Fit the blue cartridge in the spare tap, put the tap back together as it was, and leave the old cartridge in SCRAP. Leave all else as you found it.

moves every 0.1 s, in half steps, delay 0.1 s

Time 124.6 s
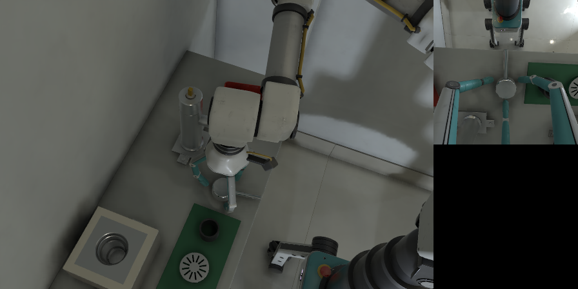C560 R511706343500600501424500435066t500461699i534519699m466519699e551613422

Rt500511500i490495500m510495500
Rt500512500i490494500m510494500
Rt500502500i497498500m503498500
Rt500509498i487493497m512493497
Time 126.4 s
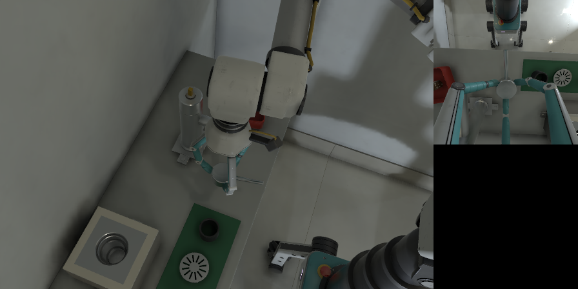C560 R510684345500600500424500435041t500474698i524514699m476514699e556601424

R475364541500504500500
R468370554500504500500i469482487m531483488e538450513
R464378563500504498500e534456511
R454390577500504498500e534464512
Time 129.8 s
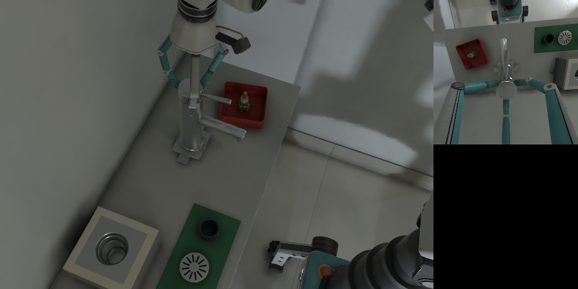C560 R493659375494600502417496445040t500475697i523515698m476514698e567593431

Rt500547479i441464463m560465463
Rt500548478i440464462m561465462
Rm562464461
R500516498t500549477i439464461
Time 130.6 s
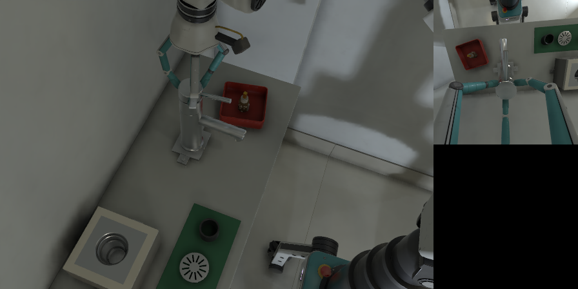C560 R493659374495600502417497444040t500475696i522514698m476513698e567593431

hold
hold
Rt500538485i451471474m550472474
Rt500513497i482489495m518490495
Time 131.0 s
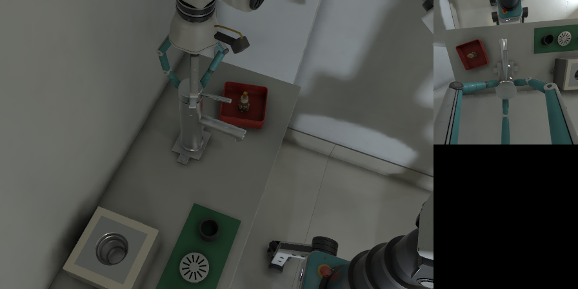C560 R493659374495600502417497444040t500475696i523514698m476513699e567593431

Rt500499500i500500501m499500500
Rt500499500i501501500m499500500
Rt500499499i501501499m499501499
Rt500499499i501501499m499501499
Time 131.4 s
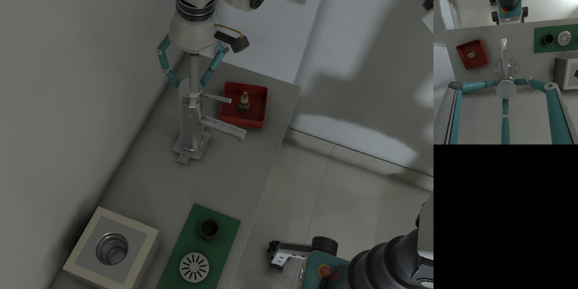C560 R493658375495600502417497444046t500472696i526516698m474514699e567593431

Rt500497500i502501500m497502500
R503498497t500497500
Rt500499500i501501500
Rt500498501i503502500m497502500
R501494496t500495503i505502501m496503501
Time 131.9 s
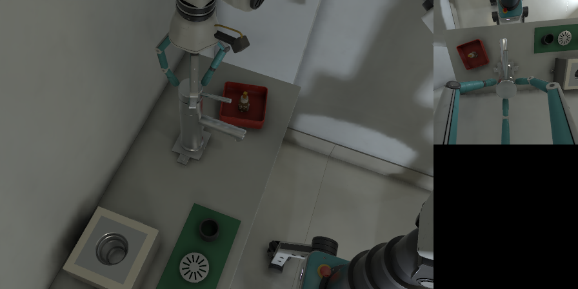C560 R493658375495600503417497444054t500468697i529517698m470517699e567593431

R501476496t500489503i509505501m492505501
R503450497501500502500t500487502i510505501m491506501
R507418498502500511500e522466501
R514394495503500521500i504502500e543458510
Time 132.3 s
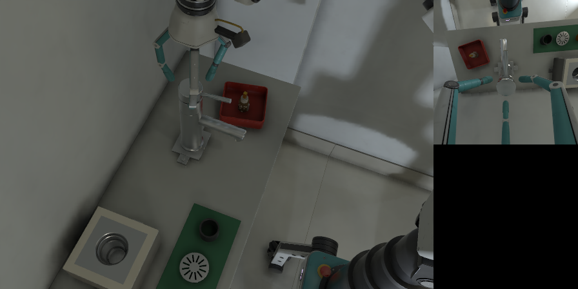C560 R493650375492600503417495445078t500454699i539522700m461523700e568590430

R526394494505500538500m498501500e568464527
R537408493506500553500e587480542
R547430491506500559500
R554446491505498555500
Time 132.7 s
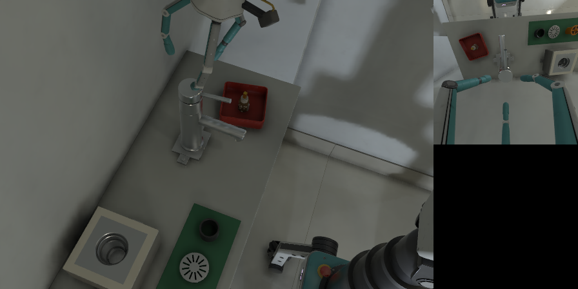C560 R496636374468595506420477444079t500454699i540523699m460523700e580585435

R550460490503498540500
R542474490502498525500
R527484492501500513500
hold
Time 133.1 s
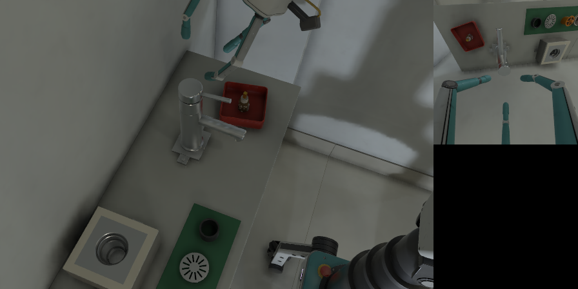C560 R502631373451587507427463443079t500454699i540523699m460523700e590586440

hold
hold
hold
hold
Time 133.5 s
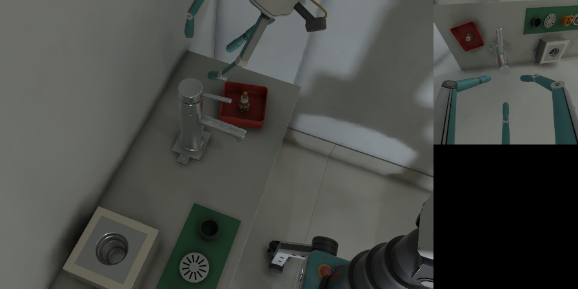C560 R503630373450586507427463443079t500454699i540523699m460523700e591586440

hold
hold
hold
hold
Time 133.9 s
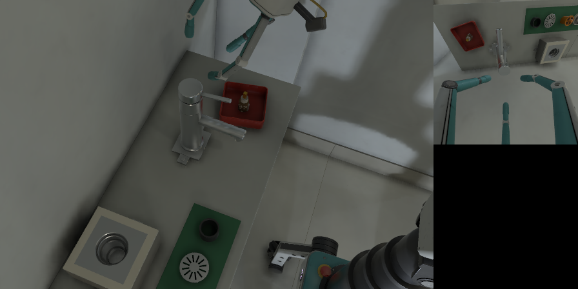C560 R503630373450587507427463443079t500454699i540523699m460523700e591586440

hold
hold
hold
hold
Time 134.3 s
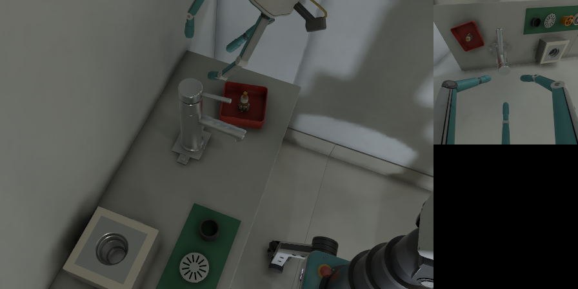C560 R503630373450587507427463443079t500454699i540523699m460523700e591586440

done
